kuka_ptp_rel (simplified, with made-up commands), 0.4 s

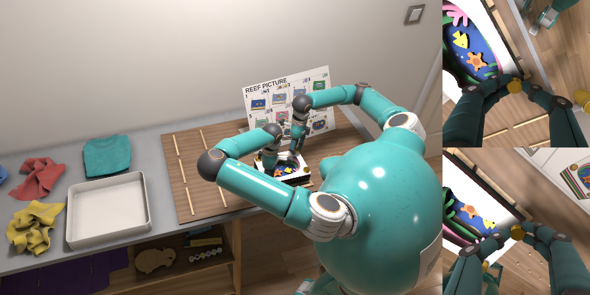R joints 69 54 -50 121 81 -102 152, 382 -150 99, -1 1 -100, 26 -97 -2, 16, tips 0 -17 144, 12 16 146, -12 17 146. L joints 105 46 -89 117 -87 74 -149, 364 45 99, 0 0 -100, -48 88 0, 15, tips 0 16 145, 12 -15 147, -12 -17 147. Torso joints 468. Base. Camera -181 785 1174, 52 -48 -71, -70 -71 -4

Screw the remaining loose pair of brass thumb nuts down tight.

R: PTP_REL {A1 -0.23, A2 -0.37, A3 0.35, A4 -0.11, A5 -0.19, A6 -0.43, A7 8.08}
R: GRIP(1.0)
R: SET_thumb({thumb_x 0.0, thumb_y -2.2, thumb_z 1.1})
R: SET_index({index_x 0.0, index_y 1.6, index_z 0.7})
R: SET_middle({middle_x 0.0, middle_y 1.5, middle_z 0.7})
L: PTP_REL {A1 -0.36, A2 0.10, A3 0.37, A4 0.02, A5 -0.19, A6 0.22, A7 -7.93}
L: GRIP(0.8)
L: SET_thumb({thumb_x 0.0, thumb_y 3.2, thumb_z 1.7})
L: SET_index({index_x 0.0, index_y -3.6, index_z 0.6})
L: SET_middle({middle_x 0.0, middle_y -3.2, middle_z 0.9})
